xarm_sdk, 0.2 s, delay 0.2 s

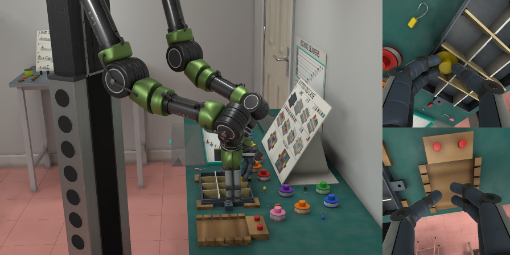R 546 -199 101, 6 -7 -100, 49 -87 9, 13, tips 0 -16 146, 12 14 147, -12 15 146. L 459 45 44, 2 3 -100, -49 -87 -3, 16, tips 0 17 145, 12 -17 147, -12 -17 147. Base. Camera 1071 -1347 721, -47 83 -32, 87 48 -3
right.set_servo_cartesian([546.2, -198.9, 100.9, 174.9, -1.0, 29.4])
right.set_gripper_position(87)
right.move_thumb(0.0, -15.6, 145.7)
right.move_index(11.5, 14.2, 146.9)
right.move_middle(-11.5, 14.6, 146.3)
left.set_servo_cartesian([459.1, 45.0, 44.2, -178.1, 0.0, -29.4])
left.set_gripper_position(110)
left.move_thumb(0.0, 16.8, 145.0)
left.move_index(11.5, -16.9, 146.8)
left.move_middle(-11.5, -16.5, 146.8)
base.move(0.0, 0.0, 0.0)

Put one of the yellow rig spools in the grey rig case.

right.set_servo_cartesian([546.3, -199.0, 100.8, 174.8, -0.9, 29.4])
right.set_gripper_position(85)
right.move_thumb(0.0, -14.9, 145.8)
right.move_index(11.5, 14.3, 146.9)
right.move_middle(-11.5, 13.9, 146.2)
left.set_servo_cartesian([459.3, 45.1, 51.1, -178.2, 0.0, -29.4])
left.set_gripper_position(143)
left.move_thumb(0.0, 19.7, 145.2)
left.move_index(11.5, -18.5, 146.9)
left.move_middle(-11.5, -18.1, 146.9)
